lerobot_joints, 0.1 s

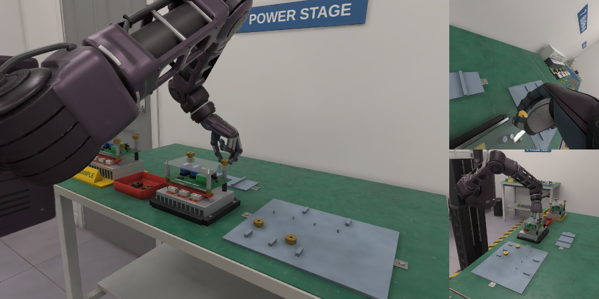R joints 125 8 -134 96 97 -79 134, 524 -75 125, 1 0 -100, 50 -87 1, 12, tips 17 29 104, 20 51 105, 5 55 106, -8 34 52, -18 33 47. Torso joints 563. Base. Camera -59 -476 324, 80 55 -24, 57 -82 2
{"j1.pos": 125.2, "j2.pos": 7.8, "j3.pos": -133.9, "j4.pos": 95.7, "j5.pos": 96.9, "j6.pos": -79.2, "j7.pos": 134.4, "grip.pos": 14, "thumb_x.pos": 17.4, "thumb_y.pos": 28.7, "thumb_z.pos": 103.9, "index_x.pos": 19.6, "index_y.pos": 50.6, "index_z.pos": 105.4, "middle_x.pos": 5.4, "middle_y.pos": 55.2, "middle_z.pos": 106.0, "ring_x.pos": -8.2, "ring_y.pos": 34.4, "ring_z.pos": 52.4, "little_x.pos": -18.0, "little_y.pos": 32.9, "little_z.pos": 47.3, "t1.pos": 563.1, "forward.pos": 0.0, "left.pos": 0.0, "turn_left.pos": 0.0}

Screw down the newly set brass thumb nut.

{"j1.pos": 125.3, "j2.pos": 7.9, "j3.pos": -133.9, "j4.pos": 96.2, "j5.pos": 97.0, "j6.pos": -79.2, "j7.pos": 134.9, "grip.pos": 10, "thumb_x.pos": 14.4, "thumb_y.pos": 29.7, "thumb_z.pos": 103.9, "index_x.pos": 19.2, "index_y.pos": 49.1, "index_z.pos": 105.2, "middle_x.pos": 5.1, "middle_y.pos": 52.1, "middle_z.pos": 105.0, "ring_x.pos": -8.2, "ring_y.pos": 34.4, "ring_z.pos": 53.1, "little_x.pos": -17.8, "little_y.pos": 33.1, "little_z.pos": 48.4, "t1.pos": 563.1, "forward.pos": 0.0, "left.pos": 0.0, "turn_left.pos": 0.0}
